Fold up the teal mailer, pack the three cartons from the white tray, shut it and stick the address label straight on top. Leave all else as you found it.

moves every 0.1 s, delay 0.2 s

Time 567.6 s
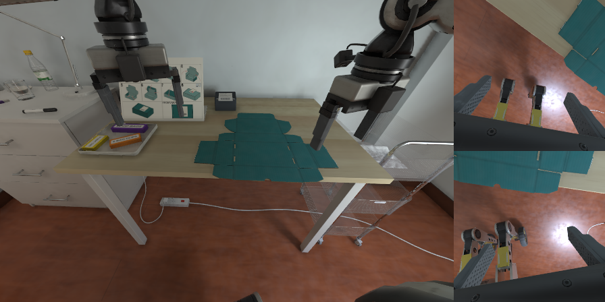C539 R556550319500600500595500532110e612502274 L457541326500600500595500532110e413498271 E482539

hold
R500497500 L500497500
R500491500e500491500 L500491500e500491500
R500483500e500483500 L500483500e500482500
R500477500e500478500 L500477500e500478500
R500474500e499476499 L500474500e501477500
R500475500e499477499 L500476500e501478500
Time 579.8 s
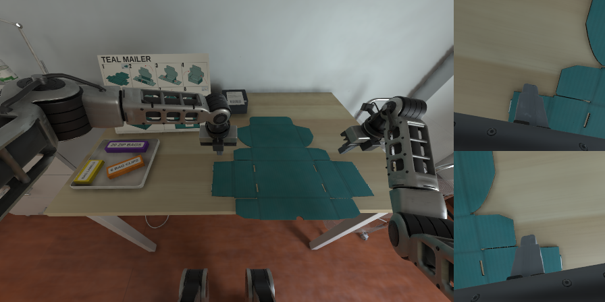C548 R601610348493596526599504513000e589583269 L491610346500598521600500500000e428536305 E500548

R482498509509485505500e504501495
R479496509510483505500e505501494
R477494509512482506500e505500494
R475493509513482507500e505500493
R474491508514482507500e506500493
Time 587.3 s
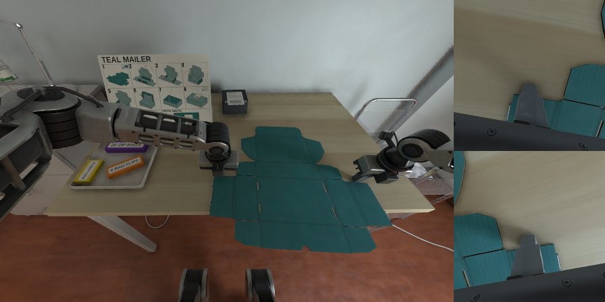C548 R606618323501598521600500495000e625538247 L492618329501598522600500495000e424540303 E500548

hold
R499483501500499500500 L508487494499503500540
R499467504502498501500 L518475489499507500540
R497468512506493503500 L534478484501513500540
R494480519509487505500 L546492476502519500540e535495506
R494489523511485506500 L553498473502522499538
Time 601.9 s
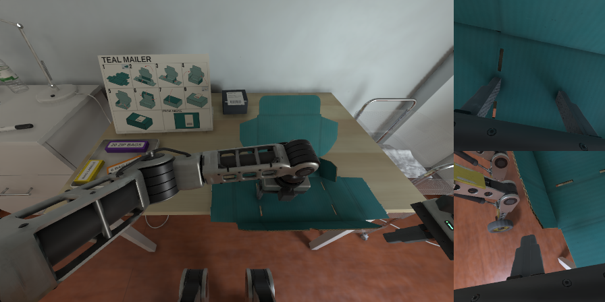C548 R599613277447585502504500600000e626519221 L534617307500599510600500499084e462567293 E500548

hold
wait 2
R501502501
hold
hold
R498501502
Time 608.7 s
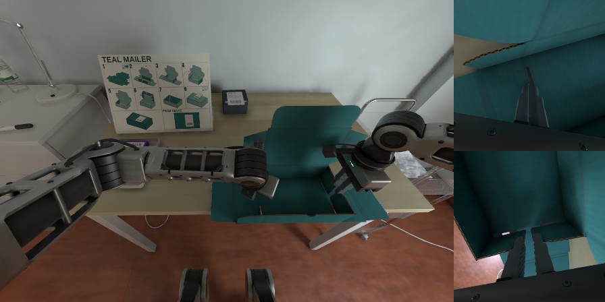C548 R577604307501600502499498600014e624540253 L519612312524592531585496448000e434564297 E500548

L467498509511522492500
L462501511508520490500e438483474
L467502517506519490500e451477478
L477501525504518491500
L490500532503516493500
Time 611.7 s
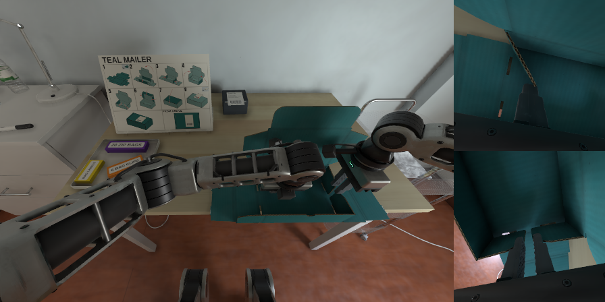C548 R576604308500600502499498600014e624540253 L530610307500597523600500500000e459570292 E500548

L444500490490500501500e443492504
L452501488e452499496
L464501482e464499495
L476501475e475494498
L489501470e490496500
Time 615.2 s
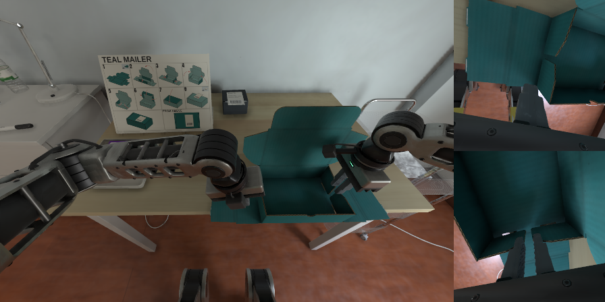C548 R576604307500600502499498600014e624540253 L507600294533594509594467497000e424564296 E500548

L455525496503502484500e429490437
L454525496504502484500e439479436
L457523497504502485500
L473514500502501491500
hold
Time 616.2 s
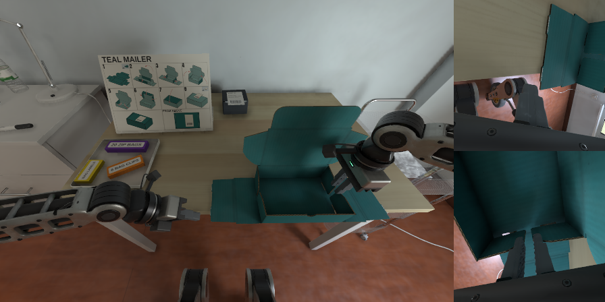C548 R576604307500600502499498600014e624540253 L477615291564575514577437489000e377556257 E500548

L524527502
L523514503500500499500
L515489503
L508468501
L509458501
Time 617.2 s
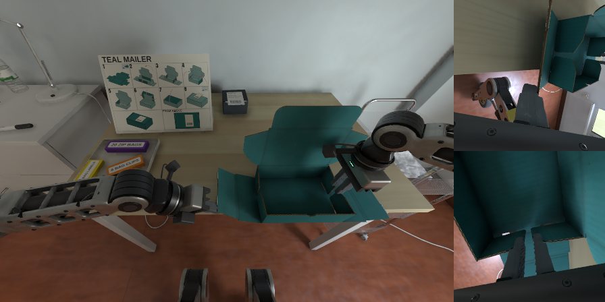C548 R576604308501600502499498600015e624540253 L494603292567573514574434490000e386564266 E500548

L531478517491499511500
L531482520492498518500
L531486521493499522500
L530490519495500522500
L519495511498500514500
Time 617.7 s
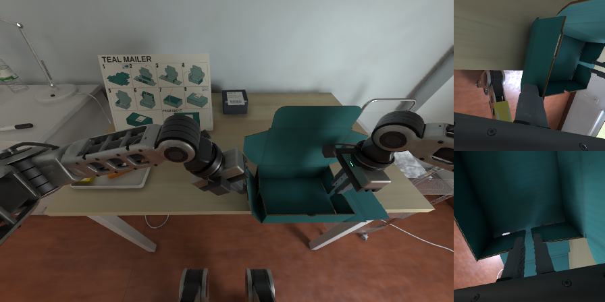C548 R576604307501600502499498600015e624540253 L510590299550587503587450500000e409561291 E500548

L507498504500499505500
hold
L501501501500500500500
hold
L502503501500500498540
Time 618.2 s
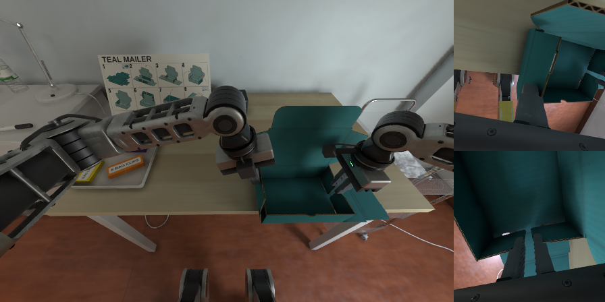C548 R576604307501600502499498600015e624540253 L516588303534594501594466502000e427554301 E500548

L504511503500501490540
L507519505500501481540
L511522507500500479516
L515521507500500483500
L520519506500500489500
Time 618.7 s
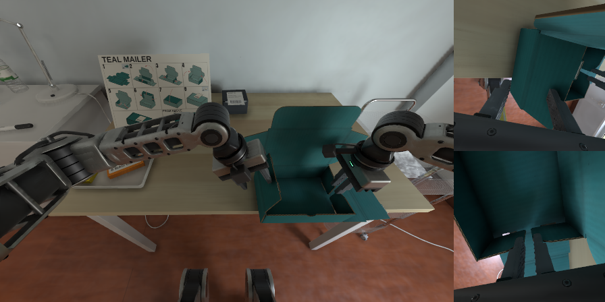C548 R576604307500600502499498600015e624540253 L518593304551586501586449501056e421560297 E500548

L521518505e512509498
L516520506500500509500
L508522507500500522500
L501524508499500529500
L497524509500499531500
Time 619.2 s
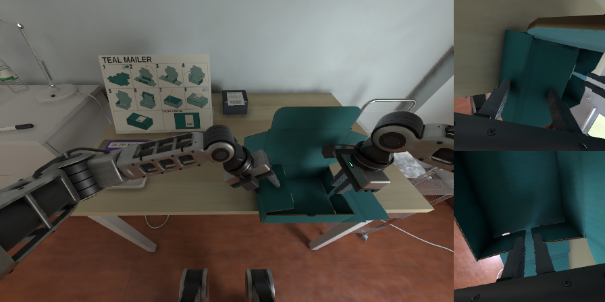C548 R576604308501600502499498600015e624541253 L526603307555584500584445500056e424568293 E500548

L493523509500499530500
L490521507500500528500
L493513505500500518500
hold
L500501501
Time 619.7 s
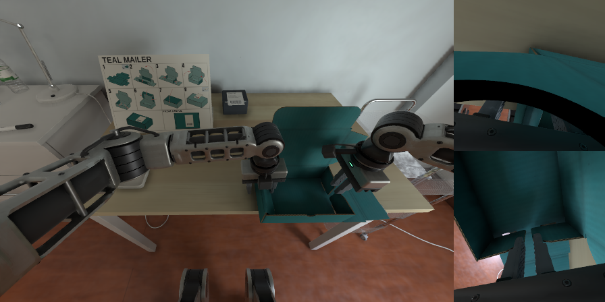C548 R576604307500600502499498600015e624541253 L523614311506600500600494501056e447559300 E500548

hold
L500501501500500500460
L500500501500500501460
L499499501500500502462
L497499501
L498498501500500502500
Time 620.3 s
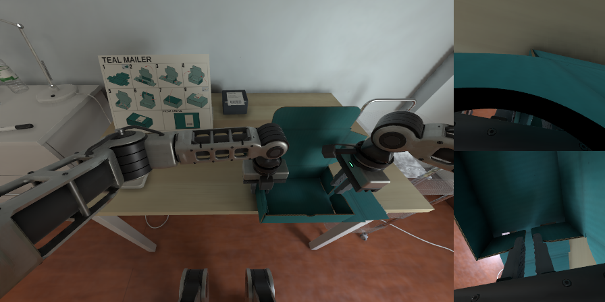C548 R576604307500600502499498600014e624541253 L523615311504600500600496501026e450559300 E500548

L500498501500500503500
L502498501
L502503500
L502508500500501500497
L502510500500501500497
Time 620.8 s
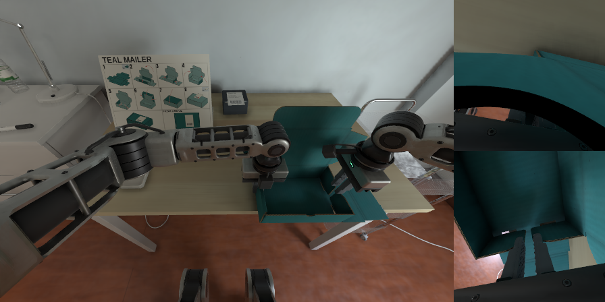C548 R577604308501600502499498600015e624540253 L521614311500600500600500501010e450558300 E500548

L501513500500500500504
L501518500
L501520500
L501518500e500504499
hold
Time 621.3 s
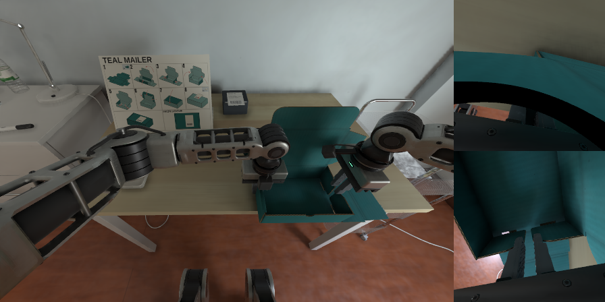C548 R577604308501600502499498600015e624541254 L521616311500600501600500501010e450559300 E500548

hold
hold
hold
hold
R502498497
R503485497497503501500
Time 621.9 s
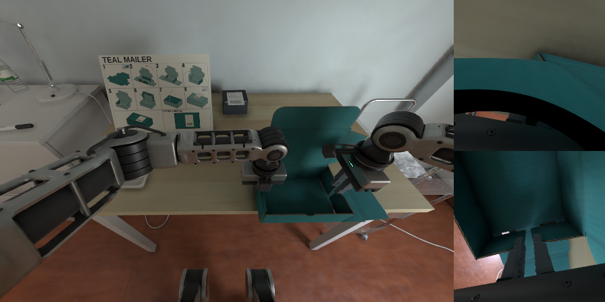C548 R576604308501600502499498600014e624541254 L521617311500600501600500501009e450558300 E500548

R507482496497512503500
R511487495496521505500
R514495494496525507500
R514499494496526507500
R513499495496526506500
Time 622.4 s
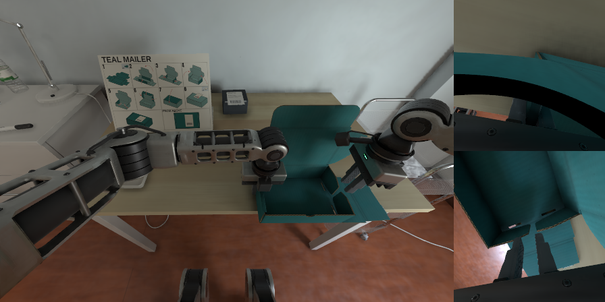C548 R580597305495600497521504598019e625537250 L521617311500600501600500501009e450558300 E500548

R513499495496526506500
R514500494496526506500
R514500495496526506500
R514500495496526507500
R514500495496526507500
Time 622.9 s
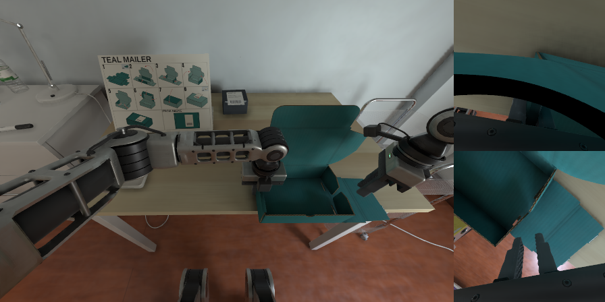C548 R587597302481598496564515575019e627532240 L521617311500600501600500501009e450558300 E500548

R514499496496526506500
R514499496496525506500
R515500496496525507500
R517502495496525507500
R523508494497522510500
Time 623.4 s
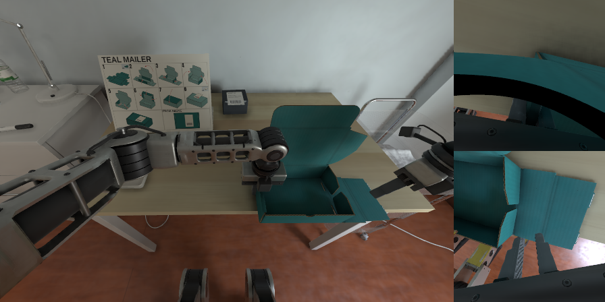C548 R595596299468595502589529535019e628525231 L521617311500600501600500501009e450558300 E500548

R531515492498517513500
R538523491501508514500
R542528490503501515500
R542530490504498515500
R540528491504498514500
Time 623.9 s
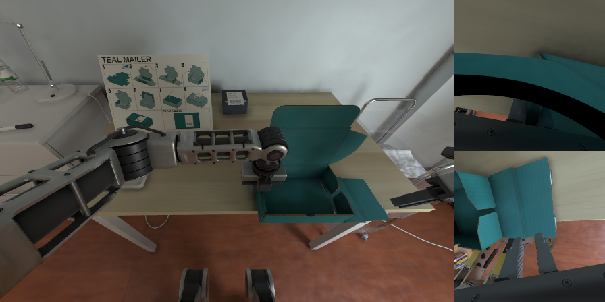C548 R611603294450586510586550507019e627521226 L521617311500600501600500501009e450558300 E500548

R526518494503498508500
hold
R501501500500500500500
hold
hold
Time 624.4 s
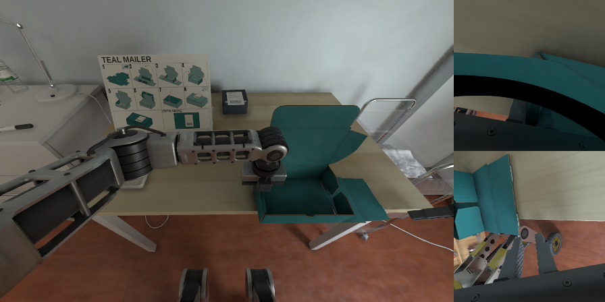C548 R624612291436576513577563513019e628530234 L521617311500600501600500501009e450558300 E500548

R489520503500500501481
R478536505500500503500
R473535505499501503500
R475521504
R482494503
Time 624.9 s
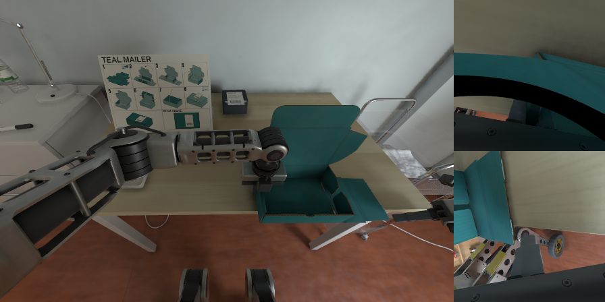C548 R618622292433574513575565512000e627533237 L521617311500600501600500501009e450558300 E500548

R492469501500500500500
R493458501
R488458501
R482461502e499484478
R477464503498500500500
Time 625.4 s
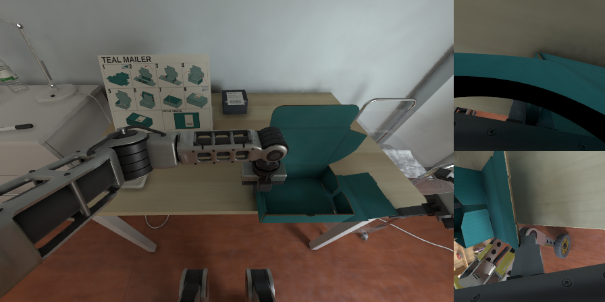C548 R610612293434574513575565511000e628528233 L521617311500600501600500501009e450559300 E500548

R473468507495500499500
R470473510492500496500
R469479515491500490500
R470484519491501483500
R470488520493501478500
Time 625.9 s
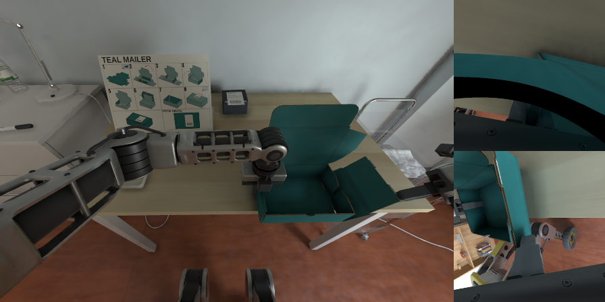C548 R596594295438578507579562506000e627522225 L521617311500600501600500501009e450559300 E500548

R472490519496501478500
R483494513498501486500
hold
R500501501
hold
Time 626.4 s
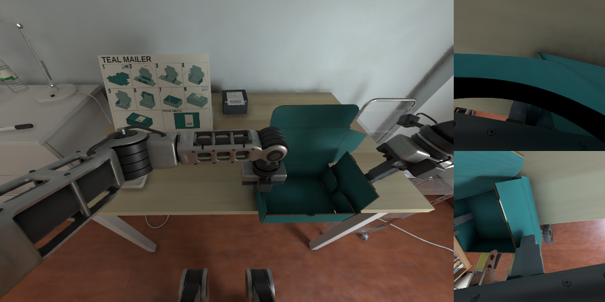C548 R584588304467594500594533500000e628529237 L521617311500600501600500501009e450559300 E500548

R499503501500500503540
R497511503500500511540
R495519506500500520540
R491522508500500521517
R487521508500500518500
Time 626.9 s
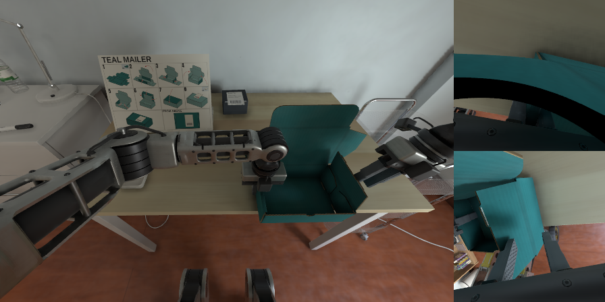C548 R583591304456590499590544500049e628529237 L521617311500600501600500501009e450559300 E500548

R481518506500500512500
R479516504500500504500
R485518505500500490500
R492523506499500477500
R499524508500500471500
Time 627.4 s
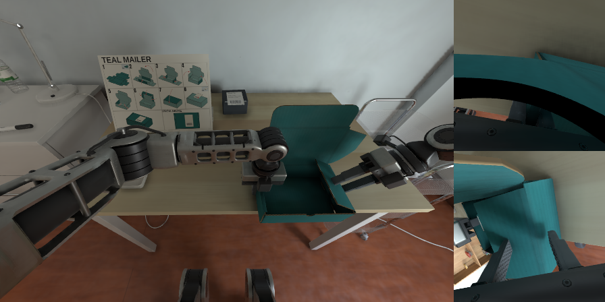C548 R574601307438578499578562501056e627534241 L521617311500600501600500501009e450559300 E500548

R504524509501500470500
R508523509501500470500
R511520508500501472500e490513527
R508513505500501482500
hold
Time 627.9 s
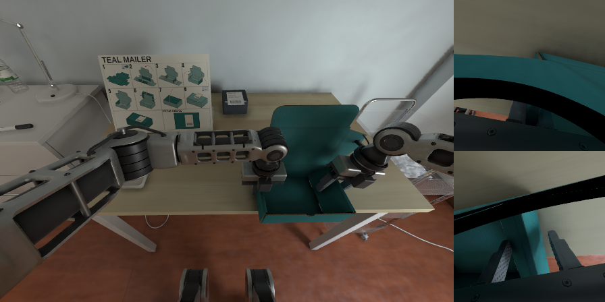C548 R575613311485599499599515502056e624541252 L521617311500600501600500501009e450559300 E500548

R502501500500500498500
R501501500
hold
R501501500500500500460
R501500500500500499460
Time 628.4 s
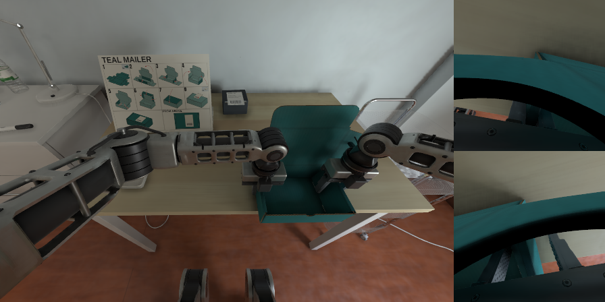C548 R577615312496600500600504501056e622543257 L521617311500600501600500501009e450559300 E500548

R502499501500500499462
R506498501500500498500
R504497501500500497500
R502497501500500497500
R500498501500500498500
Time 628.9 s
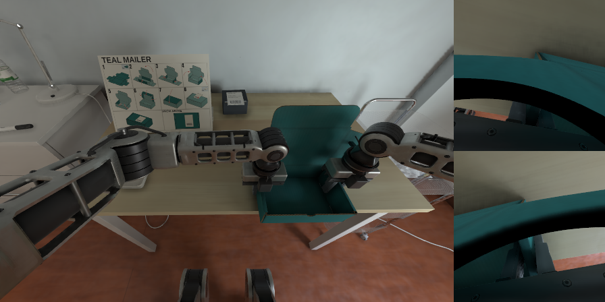C548 R577614311497600500600503501012e622543256 L521618311500600501600500501009e450559300 E500548

R500502501
R501507501500500501497
R501510501
R501513501500500500500
R501517501500500500504
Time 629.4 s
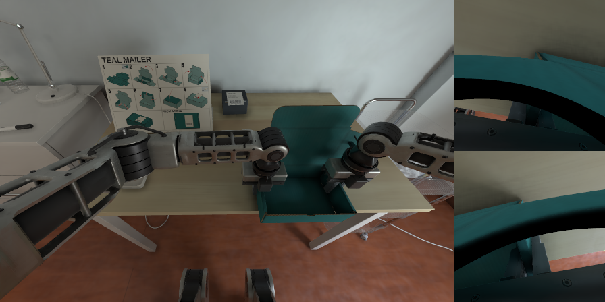C548 R578614312500600500600500502009e622543257 L522618311500600501600500501009e450559300 E500548

R502520501
R502518500
hold
hold
hold
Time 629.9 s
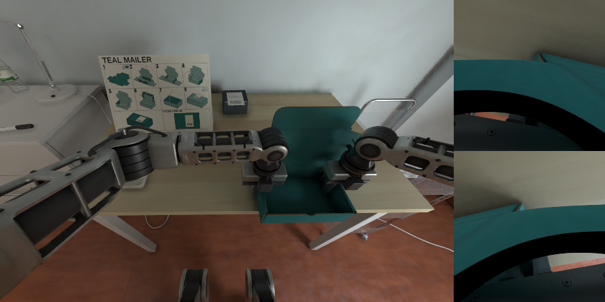C548 R578617312500600501600500502010e622544257 L522618311500600501600500501009e451559300 E500548

hold
R501506499499500500500 L499489497499500501531
R501502500500500500500 L499469494
R502501500 L501454493
L498454494500502499500
L482463497500510500500
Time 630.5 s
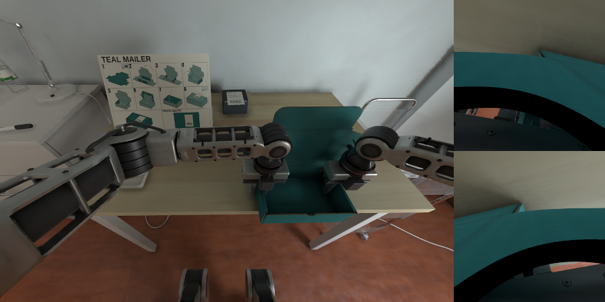C548 R578617312500600501600500502009e622544256 L521611309499600500600501502040e450556301 E500548

R499501501 L463474499499518500500
R491501509 L450484502499523500500
R482501517 L443490505500525500500e444491497
R478501521 L440495509500522500500e442490492
R478501521 L440498513499518501500
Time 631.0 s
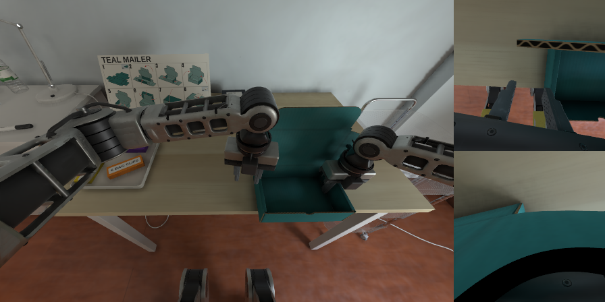C548 R576617313500600501600500502009e621545258 L507593308500600500598500478040e436549304 E500548

R478501521 L440500517499514501500
R478501521 L440500519499511500500
R478501520 L441501520500510500500
R478501520 L441501520500510501500
R478501521 L441501520500510501500
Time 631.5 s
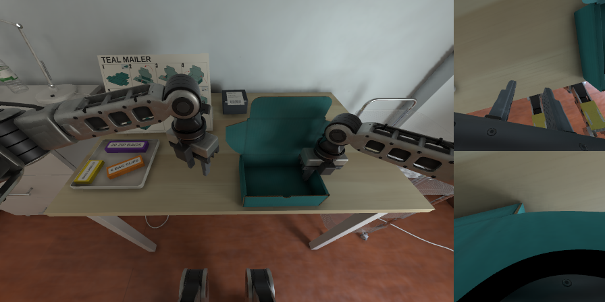C548 R564617325500600501600500502009e613551271 L475591316500600500586500449040e406545295 E500548

R478501521 L441501519500510500500
R478501521 L441503519500511500500
R478501520e478501521 L441505518500512501500e477491476
R478501520 L441508516500514501500
R480501519 L441510515500515500500
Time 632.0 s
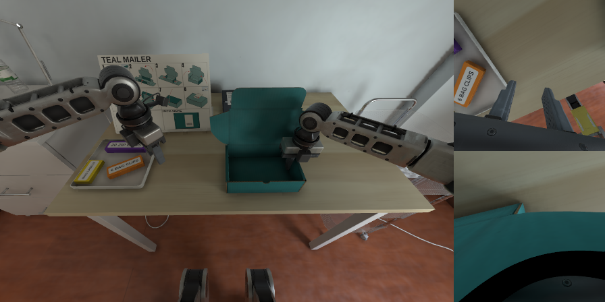C548 R552617336500600501600500502009e601555283 L442592326501600500574500433040e386542280 E500548

R487501512 L441511515500516500500
L445510514500515501500
L466506508501509501500
L489502503
hold
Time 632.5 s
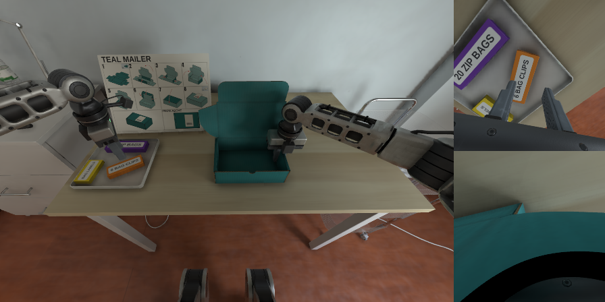C548 R544617344500600501600500502009e593555290 L410597334500600499553499415040e379539270 E500548

L501500500
R501498500500500500527 L500503500500500500521
R501481498 L500516499
R501462496499500500500 L501528498
R502453494 L501530498
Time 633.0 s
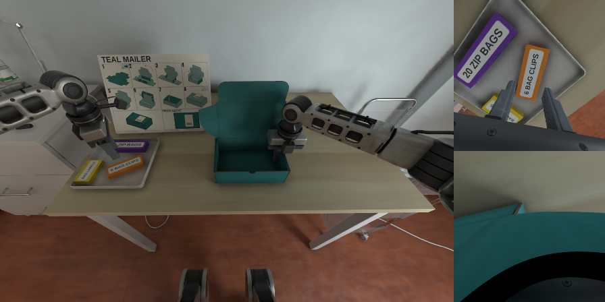C548 R544617343500600501600500502011e593555290 L407598335500600500551500414040e378539269 E500548

R501456495 L501525499
R501474497499500500500 L501521499
R500492499 L500519500
L500516500e502503502
R500500500 L500510500e501500502
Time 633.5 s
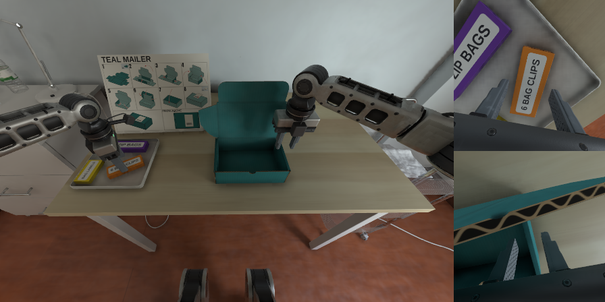C548 R545596341500600500600500502036e596547290 L407611334500600500551500414061e379544269 E500548

L500505500
hold
hold
hold
hold
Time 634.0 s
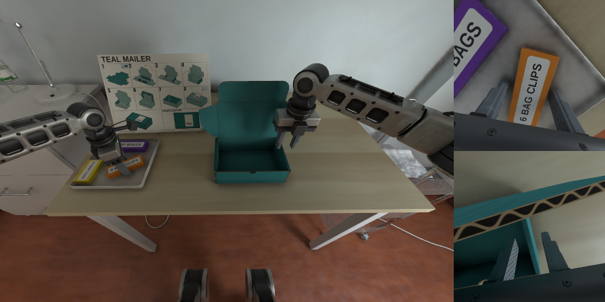C548 R545596341500600500600500502036e596547290 L407616334500600500551500414061e380545270 E500548

hold
R499500500
hold
hold
hold
R500500500500500500464 L500500500500500500479
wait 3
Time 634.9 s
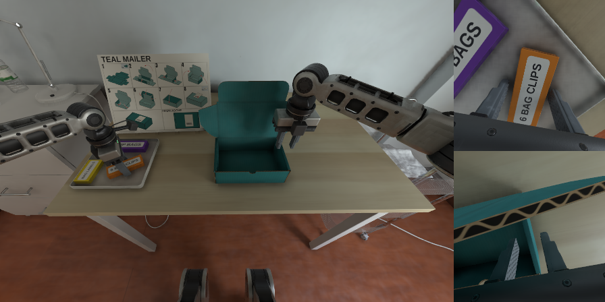C548 R545596341500600500600500502019e596547290 L407616334500600500551500414047e380545270 E500548

hold
L500500500500500500495
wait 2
R500500494508493503500 L500480500
R500499487516485506500e529499475 L501461500
R501498484519481507500 L505452500500499500500
R500498484519481507500 L512456501500497500500
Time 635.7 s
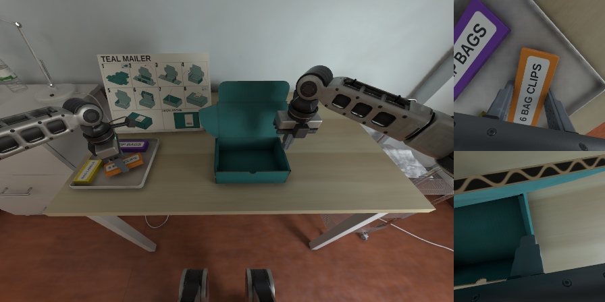C548 R545596339497600508600503509000e598547288 L408611334500600500551500414044e379544269 E500548

R499498484518481507500 L533469501499491500500
R499497484518481507500 L554481502499486500500
R499498484518482507500 L564488502500483500500
R498499484518482507500 L566492501500480500500e527502532
R498504485516484506500 L565495499500476500500
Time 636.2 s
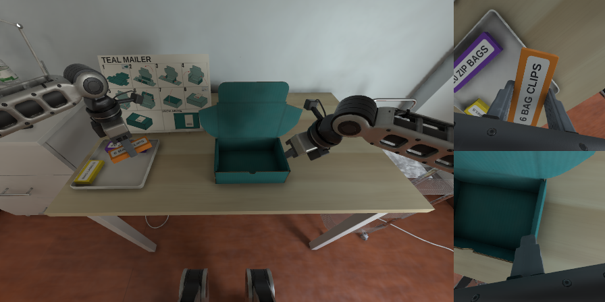C548 R544595330476590537589505546000e615547270 L425593335500600500564500423044e382540275 E500548

R499511487513487505500 L565497498500473500500
R499512492508492504500 L564500497500473499500
R500509497 L563501498500474499500
R500508500 L561503500500479499500e544504525
R500508500 L560505502500484500500e547502522
